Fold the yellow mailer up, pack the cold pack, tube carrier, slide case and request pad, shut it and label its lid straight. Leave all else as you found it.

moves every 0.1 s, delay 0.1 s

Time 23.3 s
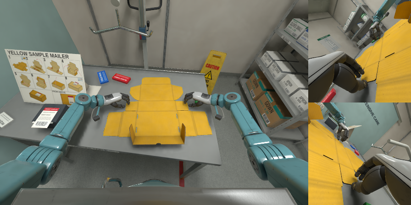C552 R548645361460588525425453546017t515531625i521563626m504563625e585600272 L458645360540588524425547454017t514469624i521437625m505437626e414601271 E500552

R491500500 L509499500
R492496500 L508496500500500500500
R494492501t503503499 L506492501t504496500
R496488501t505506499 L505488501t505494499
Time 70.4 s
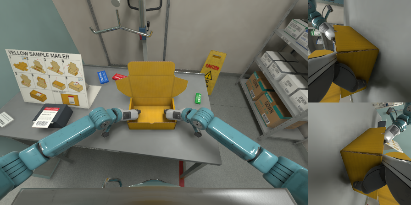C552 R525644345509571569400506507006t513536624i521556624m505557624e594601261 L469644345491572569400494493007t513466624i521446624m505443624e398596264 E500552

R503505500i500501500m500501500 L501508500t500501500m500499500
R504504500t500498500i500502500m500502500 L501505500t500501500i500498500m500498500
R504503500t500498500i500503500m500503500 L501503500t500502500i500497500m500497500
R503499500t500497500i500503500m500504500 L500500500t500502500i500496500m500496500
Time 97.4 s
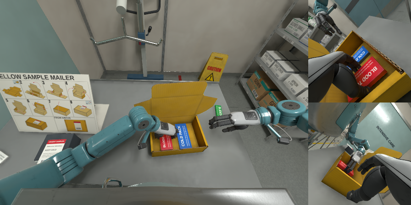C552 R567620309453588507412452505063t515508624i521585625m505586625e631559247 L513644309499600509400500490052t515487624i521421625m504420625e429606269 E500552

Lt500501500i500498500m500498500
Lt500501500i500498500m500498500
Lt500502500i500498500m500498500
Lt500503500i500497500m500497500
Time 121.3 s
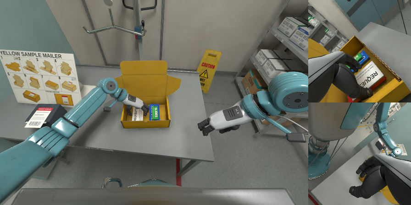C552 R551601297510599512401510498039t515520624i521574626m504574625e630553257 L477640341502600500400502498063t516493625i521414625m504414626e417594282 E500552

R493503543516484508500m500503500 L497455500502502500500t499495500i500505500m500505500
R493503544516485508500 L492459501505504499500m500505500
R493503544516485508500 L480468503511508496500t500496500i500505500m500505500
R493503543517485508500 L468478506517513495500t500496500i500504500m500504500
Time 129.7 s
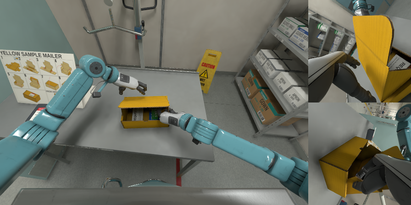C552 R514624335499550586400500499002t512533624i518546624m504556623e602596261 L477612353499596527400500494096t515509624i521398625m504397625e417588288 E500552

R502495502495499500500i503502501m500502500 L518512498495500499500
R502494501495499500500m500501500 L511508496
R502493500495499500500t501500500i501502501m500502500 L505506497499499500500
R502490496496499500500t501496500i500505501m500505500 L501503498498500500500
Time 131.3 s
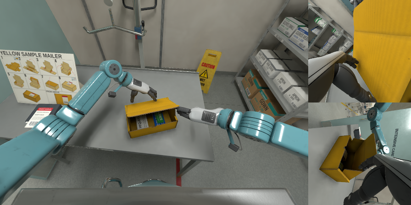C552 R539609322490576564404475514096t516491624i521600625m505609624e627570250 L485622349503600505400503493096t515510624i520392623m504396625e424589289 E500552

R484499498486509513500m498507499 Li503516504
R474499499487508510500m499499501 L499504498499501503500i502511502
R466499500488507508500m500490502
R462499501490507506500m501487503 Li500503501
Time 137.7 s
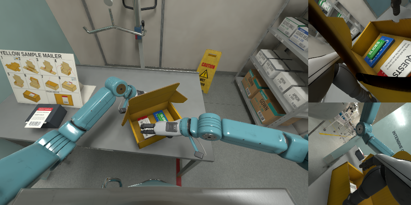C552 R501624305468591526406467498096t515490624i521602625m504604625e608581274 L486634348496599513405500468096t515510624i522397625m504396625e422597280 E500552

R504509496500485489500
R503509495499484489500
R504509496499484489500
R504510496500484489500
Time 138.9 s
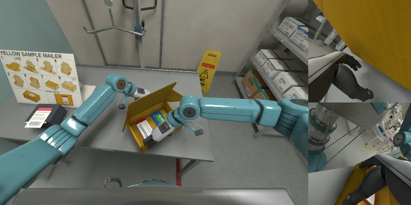C552 R503635305493599515412502453096t516490624i522602625m503605625e593572293 L486633353497599513403500476065t515493624i521414625m504412625e425594285 E500552

R487501515501509500500t498500500m502498500e489500506 L501499519500509500500t500494500i500505500m500511500
R487501515501510500500i498503499e489500506 L501499520500509500500t500496500i500504500m500505500
R486501515501510500500e488501505 L501499520500509500500t500502500i500501500m501500500
R486501516501510500500t499501500 L501499520500509500500t500496500i500504500m500501500
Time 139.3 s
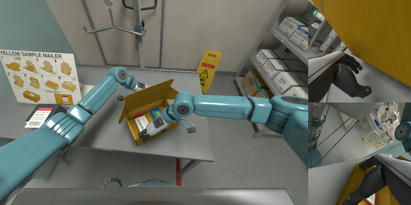C552 R498635310496599516407502464096t515490624i522603625m504604625e589572295 L487633362499599513401500490050t515486624i521421625m504421625e431587293 E500552

R486501515500510500500i497503499 L500499519500509500500t500499500i500501500m500502500
R486501515500509500500 L499499519500508500500t500496500i500503500m500502500
R486501515501509500500m501499501 L496497518501507500500t500490499i500507499m500504499
R486501515501509500500i497502499 L487493513501505500500t500499500i500499500m500501500
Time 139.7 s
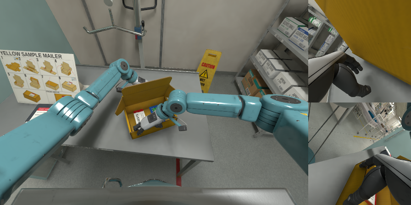C552 R492635316498599516403502477096t515490624i522604625m504604625e583573297 L487632369501599514400501502043t515482624i521425625m504423625e440576301 E500552

R487500513501509500500t500506501i498498500m501496500 L480491508i500497500
R492497502501506500500t500511501i499492500m501490500 L484494504
R498494492t500514501i499490500m501488500 L493498502i500499500m500499500
R501495491t500511500i499491499m501488500
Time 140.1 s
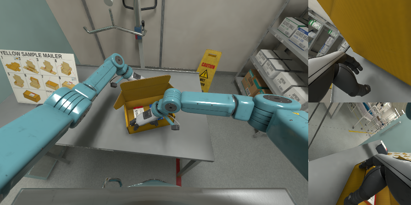C552 R489634318499599517401502485080t515501625i522596626m503595625e581574297 L481630372501599514400501504045t515483624i521423625m504423625e439573302 E500552

R501497496t500510500i499490500m501488500
R500499499t500510500i499488500m500488500
Rt500510500i500488500m500489500
Rt500503500i500490500m500495500
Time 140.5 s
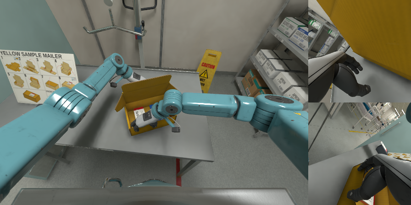C552 R489633316499598517401502485054t515513625i521583626m504581626e582574297 L481630372501599514400500504045t515483624i521423625m504423625e439573302 E500552

Rt500502500i500495500m500496500
Rt500498500i499500500m500499500
R500500500t501505499i500497499m501497499
R510492505503497501500t501513498i500492499m501494499 L488496496500501499500
R525480513509493503500t501519496i500488498m501493498 L469489489501502499500
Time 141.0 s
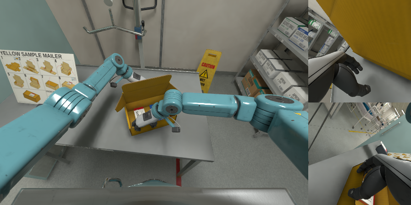C552 R490633317499598518401502484046t515516624i521577625m504578625e583573297 L481630371501599514400501504045t515483624i521423625m504423625e437574301 E500552

R535471519513491504500t500498500i500502500m500501500 L455486483503502498500
R539470520514490505500i500507501 L453486479503502498500
R541473521515489505500t499489502 L454488476503501498500
R543477522516488505500i500503501 L456489474504501498500
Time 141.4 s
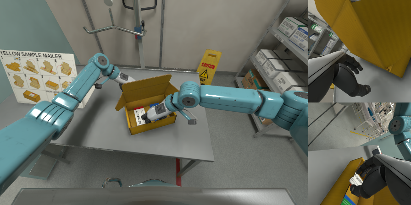C552 R504621325489593535404500471042t516519624i521577625m504577625e600565292 L463624364504598518400503507045t515483624i521423625m504423625e416583292 E500552

R544482522518487505500 L458491470505501499500
R546489522520486505500i500499500 L460493466506501499500
R548497521523485505500 L464495462508500499500
R549504520525486504500 L468497458509499500500
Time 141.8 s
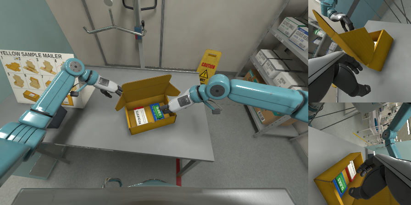C552 R523614335474579555411503454046t515516624i521578626m504577625e614562280 L445621351506596526400504508045t515483624i521423625m504423625e398588275 E500552

R537506514519490502500 L476499454511499501500
R517503507510495500500 L484500450513498501500
R503501502 L498500449516497503500
L515500451518496504500e485502437
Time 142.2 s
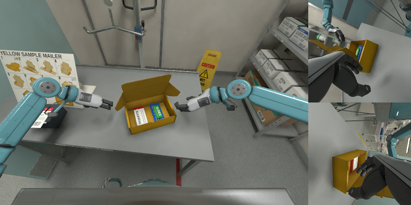C552 R534615340464565567417511445046t515516624i521577626m504577625e619564274 L436620332503590543400501505045t515483624i521423625m504423625e383589248 E500552

Re501497502 L532498459519496505500e502511450
L543496469518496505500e519523465
L549493480517496505500e535533479
L552492489516496505500
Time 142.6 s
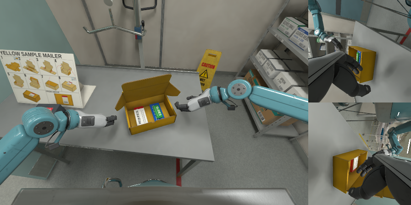C552 R534615340465565567417512445046t515516624i521577626m504577625e619563274 L450618317493575566400493498045t515483624i521423625m504423625e390597232 E500552

L539492495512496504500
L518495498
hold
hold
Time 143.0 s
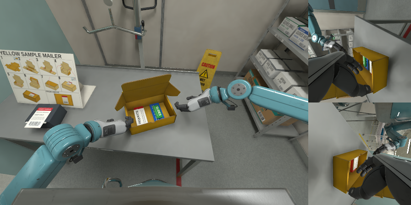C552 R534615340465565567417512445046t515516624i521577626m504577625e619563274 L462615315487565575401489492045t515483624i521423625m504423625e400605231 E500552

hold
R494495511499501501500t500503500i500497500m500497500 L496495513500501500500t500497500i500503500m500503500
R488490522499502501500t500504500m500500501 L492490526t500496500i500502500m500501500
R484489526500502501500t501510499i500494499m500498500 L491488532t500498500m500502500
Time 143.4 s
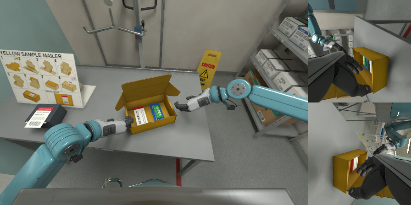C552 R532613343465565567417511446043t515518624i521576626m504576625e616563278 L461613319488565575401489493043t515482624i521424625m504424625e398604237 E500552

R483490523500502500500t500504500i500496500m500496500 L495489531t500495500i500504500m500505500
R483491517t500504500i500495500m500495500 L501490525
R484493511500501500500t499502500i500496500m500495500 L505493519t500495500i500504500m500505500e510502520
R490496506t500503500i500495500m500495500 L504496511t500496500i500504500m500505500
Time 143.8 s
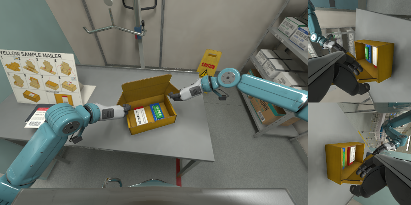C552 R525609352466565568416510447032t515524624i521570625m504572625e610563285 L460609330488565575401489493034t515477625i521428625m504429625e400603248 E500552

R496498502t500503500i500495500m500495500 Lt500496500i500504500m500505500
Rt500503500i500496500m500495500 Lt500496500i500504500m500505500
R500500499t500504500i500495500m500495500 Lt500495500i500504500m500505500
R500501499t500504500i500495500m500495500 Lt500495500i500504500m500505500
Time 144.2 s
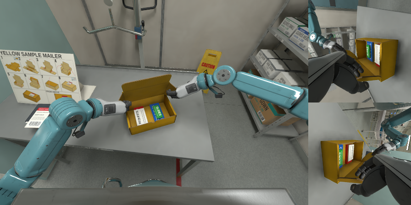C552 R524609353466565568415510448023t515527624i521565625m504566625e609563285 L461609332488565575401490493024t516473625i521433625m504435625e401604249 E500552

R499501498500501501500t500504500i500495500m500495500 L501500500500499499500t499495500i500504500m500505500
R498501496500503501500t500504500i500495500m500495500 L504501499501498499500t499495500i500504500m500505500
R496502495499504501500t500504500i500495500m500495500 L506501498501497499500t500495500i500505500m500505500
R495501495499504502500t500499500i500495500m500495500 L507501498500496498500t500500499i500505500m500505500
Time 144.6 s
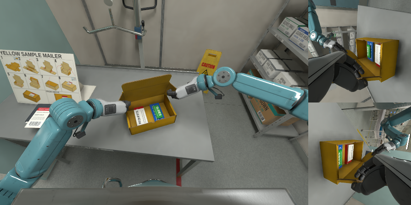C552 R523609352467565569414510450013t515531624i521558626m504560625e610563285 L462609332487565575401491491014t515468625i521438625m504441625e403605248 E500552

R495502494499504502500i500495500m500495500e502497500 L508502498500495498500t500500499i500505500m500505500
R495502494500504502500i500494500m500495500 L508502498501495498500i500505500m500505500
R494501494500504502500m500495500 L509502499501496498500i500505500m500505500
R493502495499505502500t501507499i500498499m500500499 L509501500501496498500t502497500i500505500
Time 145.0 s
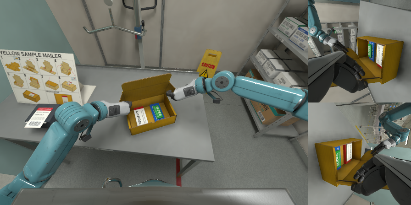C552 R521609350470564570411507456011t514526625i521553626m504554626e611562284 L464609331484564575401493484012t513472625i521444625m504447625e408608246 E500552

R492502495499505502500t502513497i499496497m500499498 L510501501500495498500i500504500m500501500
R491501495499505502500t503520495i499493496m500498498 L510501502500494498500t502491498i499502499m500501499
R490501496499505503500t503520494i499492496m500496498 L509501502501494497500t502485496i499505497m500502498
R490500496499506503500t502515495 L509501502501495497500t502479493i499508495m500505497
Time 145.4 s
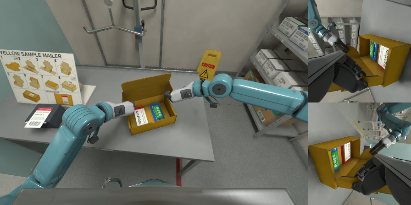C552 R518610348473564572407504462000t515535623i521548624m504552624e610563285 L468609332480565574403496477005t515469625i521449625m504450625e414610245 E500552

R492501496500506502500t501515495i499491496m500497499 L509501501501495498500i500507496
R495505493503506503500i499490496 L507505500504498500500t501485495i500508497
R498510489507507504500 L504510499508502501500
R500514485508509503500 L501514499509507501500
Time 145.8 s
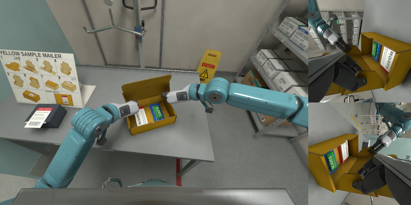C552 R516611346477562575404500471000t515535624i520549624m504549623e610570281 L471611332478562575404499472000t516464623i521449624m504452623e417612242 E500552

R502516484507510502500 L498517501507510501500i498509496
R503518485506510501500 L496519502505511501500
R504519486505510500500 L494520502505510501500
R505520487504509500500 L492522501504509501500
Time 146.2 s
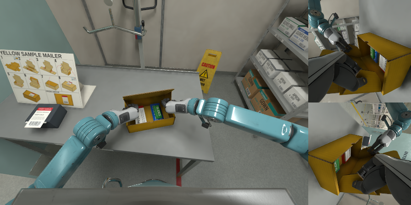C552 R517618340487554583401500484000t515535623i520549624m504549623e609585268 L471617333487554583401500485000t516463623i520449624m504453623e407608238 E500552

R506520489503508500500t502516495i499488495m500498500 L492521501503508501500
R504513494502505500500 L494514502
R502506498
Rt503515495m500496498
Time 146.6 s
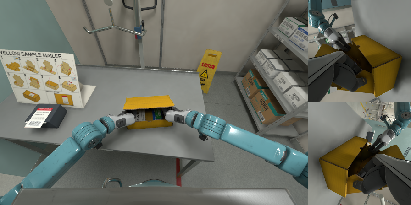C552 R519623336494550586400500493000t513536624i517548624m504550624e607592261 L469623333494550586400500493000t515463623i520450624m504451624e401605238 E500552

hold
hold
hold
L498500500499500500500t500493498i500505498m500502500
L497499499498500500500t499500500i500501500m500501500
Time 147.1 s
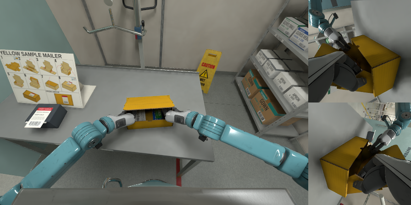C552 R519624336494550586400500493000t513536624i517549624m504550624e607592261 L468623333494550586400500493000t515463623i520450624m504451624e400605238 E500552

L497498499497499500500t500501500i500499500m500499500
L498497499497499500500t500501500i500498500m500498499
Rt503514495i502487494m501496498 L498496499497499499500t501501499i500497500m500498499
L497495498t500498499i500499500m500501499
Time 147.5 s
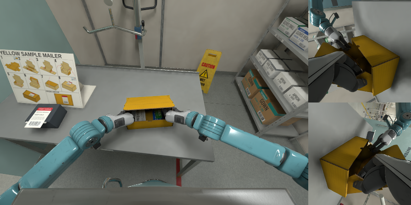C552 R519624336494550586400500493000t513536624i517549624m504550624e607592261 L467623332493553584400500492002t515466624i520448624m504449624e399604238 E500552

L498491493498499500500t500504500i500493500m500494500e500500495
Rt502515495i496491496 L499487486t500511501i500487501m500483501e500500491
L501481477t500510501i501484500m500482500e498499486
L499478471t500502501i501494501m500493501e494496482
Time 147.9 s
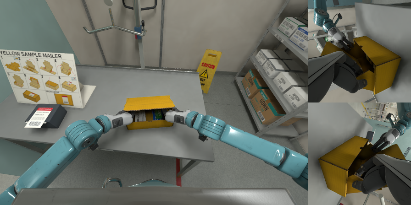C552 R519624336494550586400500493000t514535624i524547624m504549623e607592260 L467618328493555583400500491019t515472624i520438625m504437625e399604235 E500552

L485481476t500503500i501495500m500497500e481486482
Rt503515495i497489495 L469487487499500500500t500503500i501497500m500499500e466474485
L460491500498502498500t500510500i500491500m500492500e456462496
L459490513496503496500t500514500i500487500m500487500
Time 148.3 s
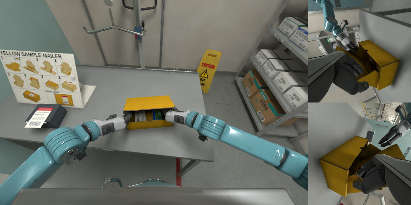C552 R519624336494550586400500493000t514536624i524548625m504549624e607592261 L458611320493556582400500492030t515476624i521431625m504430625e386594230 E500552

L466486529493505494500t500517500i500484500m500484500
L476482541490506491500t500518500i500483500m500483500
L487486544487506490500t500517500i500484500m500483500e489474547
L500494541485506489500t501515500i500483500m500482500
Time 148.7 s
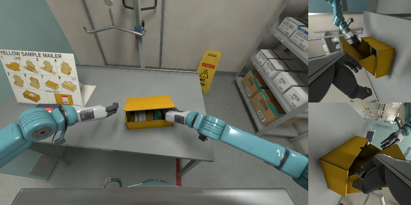C552 R519624336494550586400500493000t514535624i524548625m504549623e607592260 L446606332505565576400510499070t515496624i521411625m504411625e374576245 E500552

Rt504515495i495489494 L520507534483507488500t500511499
L534518528481507488500
L539523523482506490500i500499500
L536523518484505492500
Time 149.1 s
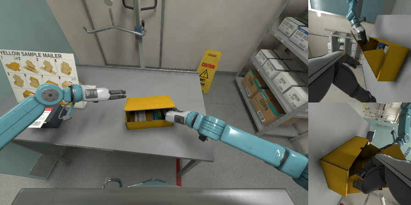C552 R519624336494550586400500494000t513536624i517548624m504549623e607592260 L455610345524580555404526504096t515509624i521397625m504396625e387586263 E500552

L528522510489503495500t500501500
L520519503493501498500
L511512499
L504504499499500500500
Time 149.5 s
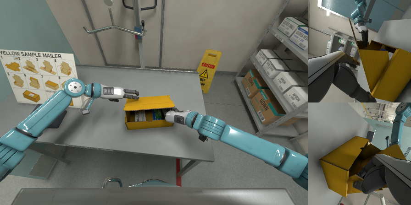C552 R519624336494550586400500493000t513536624i517548624m504549623e607592260 L467619348531585542406533503096t515510623i521397625m504396625e395590270 E500552

hold
hold
hold
hold
R501499501499500500500t503507498i502493497m500498499
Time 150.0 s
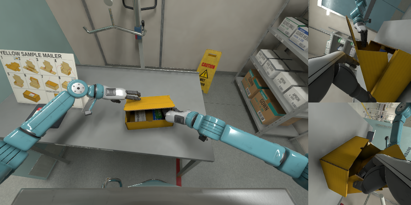C552 R519624336494550586400500493000t513536624i517548624m504549623e607592260 L467619348531585542406533503096t515510624i521397625m504396625e395590270 E500552

R501498501498499500500t500499500i500499500m500499500
R502497501498498500500i499501500m500501500 L500501499
R502496501498499500500t500499500i499502500m500502500 L500501499499499500500
R501496501498499500500t500499500m500503500
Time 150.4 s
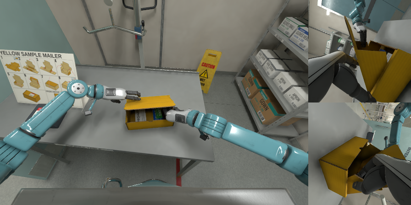C552 R520623336493553585400500492001t513534624i517550625m504551624e608590262 L467619348531586542406533502096t515510624i521397625m504396625e395590269 E500552

R501496500498499500500t500501500m500501500
R501494496498498500500t501495500i499508500m500507500 L500501499
R502490490t501489500i500516500m500515501
R503484481499500500500t502490500i502516500m500513501
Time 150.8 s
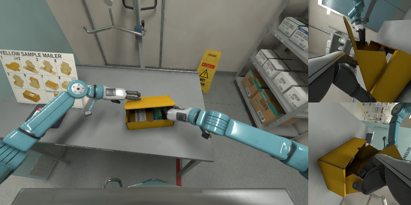C552 R520620335491555583401500490013t514529624i517557624m504558624e610587263 L467620348531586541406533502096t515510624i520396625m504396625e395590269 E500552

R505479474499500500500t501500500i502505501m500504501 L500501499499499500500
R514480477t501499501i503505501m500504501 L500501498i501500500
R524485485t501494500i502508500m500509500 L500501498499500500500i502500500
R535490495499501501500t500486500i502514500m500515500 L501503497496500500500
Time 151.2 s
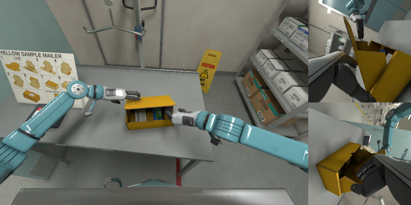C552 R526613326492555583401500490028t515524625i520568625m504568625e618581258 L467620347531586541406533501096t515510624i520397625m504396625e395590269 E500552

R541494502496502503500t500483500i501517500m500516500 L501506496493500500500
R537496502490504508500t500482500i501518500m500518500 L501509495491501500500
R528496500484507514500t500482500i500518500m500518500 L501511494489501500500
R519495497481509517500t501483500i500518500m500518500 L500512494488500499500i503499500
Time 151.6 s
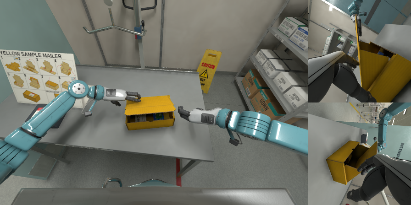C552 R540611325489565575401487497072t515503625i521590625m504590625e628566252 L467623345532590530406534496096t515510624i520397625m504396625e396590270 E500552

R513495497480510517500t500487499i500513499m500514500 L501513494487500499500
R503496497481509515500 L501515494487501500500
R492497497482509513500 L501514495488501500500
R478498497483509511500 L501510497493500500500
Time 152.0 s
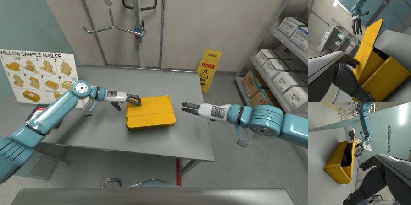C552 R542609323482580557407467516096t515491624i521600626m504604625e629562251 L467628342533593513407535490096t515510624i521394624m504396625e398590273 E500552

R468498497485508510500 Li502503501
R460497498486508508500
R454498499487508507500 Li501503501
R452498499487508507500e464541524 Li501504501
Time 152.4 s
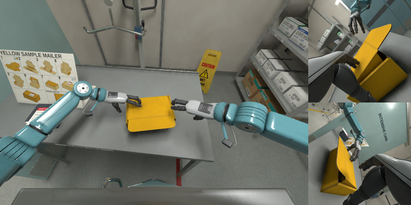C552 R526609322477588541415462535096t515490624i521599626m504604625e620578258 L467629342534593512407535489096t515510624i522395624m504396625e399591273 E500552

R452499498487508507500
R452499498488508507500
R453500498489507507500
R457503496492505506500 Li501504502
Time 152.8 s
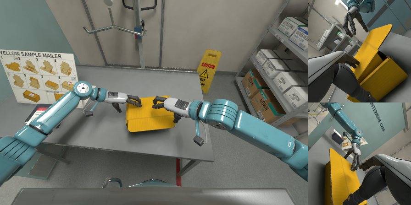C552 R505609320471592527424461551096t515490624i521599626m504604625e602593267 L468629342534593512407535489096t515510624i522395624m504396625e399591273 E500552

R462508495497503506500 Li501505502
R468512493501502507500
R473514492503501507500
R484510495503500504500
